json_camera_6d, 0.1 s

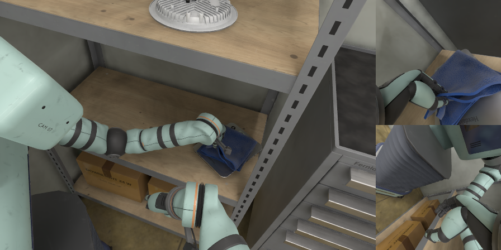R -53 206 616, 12 41 90, -95 -20 22, 41, tips 12 13 104, 18 66 105, 3 66 106. L 102 63 881, -4 63 77, -49 66 -57, 0, tips 14 -27 105, 22 -39 105, 4 -41 106. Camera 752, 6 -67 -74
{"right": {"position": [-0.053, 0.206, 0.616], "rotation": [-0.276, 0.887, -0.371, -0.953, -0.204, 0.222], "gripper": 0.041, "thumb": [0.012, 0.013, 0.104], "index": [0.018, 0.066, 0.105], "middle": [0.003, 0.066, 0.106]}, "left": {"position": [0.102, 0.063, 0.881], "rotation": [0.873, 0.397, -0.283, -0.486, 0.664, -0.568], "gripper": 0.000, "thumb": [0.014, -0.027, 0.105], "index": [0.022, -0.039, 0.105], "middle": [0.004, -0.041, 0.106]}}

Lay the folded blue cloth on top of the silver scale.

{"right": {"position": [-0.053, 0.206, 0.616], "rotation": [-0.276, 0.887, -0.371, -0.953, -0.203, 0.223], "gripper": 0.041, "thumb": [0.013, 0.013, 0.104], "index": [0.018, 0.066, 0.105], "middle": [0.004, 0.066, 0.106]}, "left": {"position": [0.102, 0.066, 0.883], "rotation": [0.878, 0.389, -0.280, -0.478, 0.663, -0.576], "gripper": 0.000, "thumb": [0.014, -0.045, 0.099], "index": [0.016, -0.030, 0.100], "middle": [0.004, -0.035, 0.103]}}
